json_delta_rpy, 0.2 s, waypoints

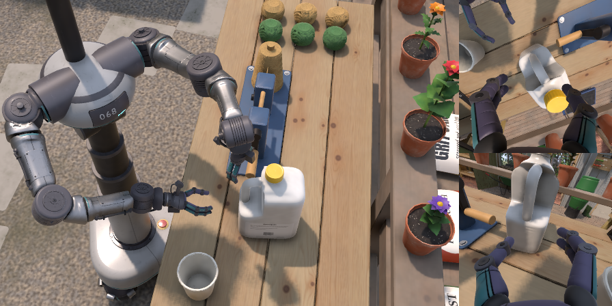R 408 80 163, 56 80 -22, 82 -50 27, 52, tips 0 -32 96, 8 31 97, -8 31 97. L 451 160 303, -3 14 -99, -26 96 14, 65, tips 0 39 97, 8 -38 97, -8 -38 97. Camera 961 -319 1385, -43 37 -83, 64 77 1

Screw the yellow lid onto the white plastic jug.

{"right": {"position": {"x": 8.5, "y": 20.6, "z": -3.9}, "rotation": {"roll": 8.6, "pitch": 5.2, "yaw": -6.1}, "thumb": {"thumb_x": 0.0, "thumb_y": 0.6, "thumb_z": 0.2}, "index": {"index_x": 0.0, "index_y": -0.4, "index_z": -0.1}, "middle": {"middle_x": 0.0, "middle_y": -0.4, "middle_z": -0.1}}, "left": {"position": {"x": 3.7, "y": 1.7, "z": 6.6}, "rotation": {"roll": -4.5, "pitch": -1.1, "yaw": 15.5}, "grip": 0.79, "thumb": {"thumb_x": 0.0, "thumb_y": 0.1, "thumb_z": 0.0}, "index": {"index_x": 0.0, "index_y": 0.1, "index_z": 0.1}, "middle": {"middle_x": 0.0, "middle_y": -0.1, "middle_z": 0.5}}}
